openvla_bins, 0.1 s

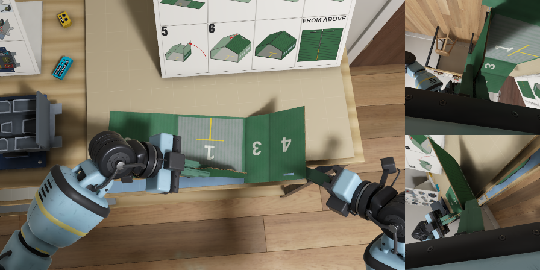R 211 77 905, -66 -30 69, 53 47 71, 0. L 0 75 924, 78 19 59, 4 -97 25, 2. Base. Camera 991, 2 -24 -97

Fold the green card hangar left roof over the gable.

118 124 121 130 128 126 0 128 128 128 128 128 128 1 128 128 128
